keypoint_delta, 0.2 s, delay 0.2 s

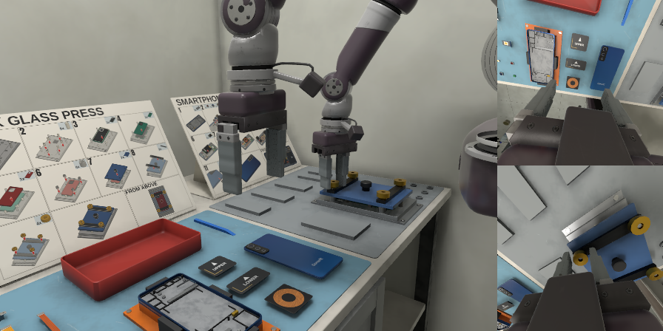R 193 260 815, -1 100 0, 90 1 44, 36. L 4 147 502, -1 100 1, 65 0 76, 88. Base. Camera 322, -1 25 97, 100 4 0

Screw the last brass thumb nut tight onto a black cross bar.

R500500500536500471464499529 L500500500500500500500500500 B500500500
